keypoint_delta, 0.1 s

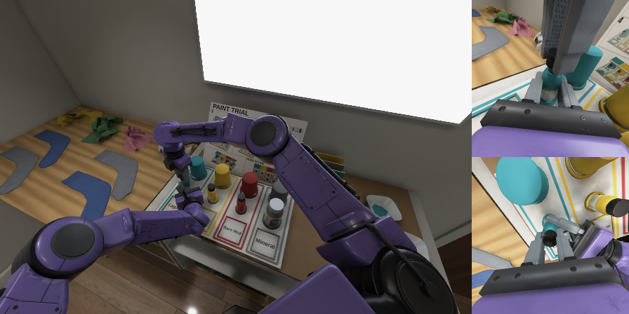R -207 561 460, 0 100 0, 80 0 -60, 26. L -208 617 463, -38 24 89, 92 0 39, 32. Base. Camera 680, 0 70 71, 100 0 0

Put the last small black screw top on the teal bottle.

R500505500516501502484501499 L500500500493500498507500504 B500500500
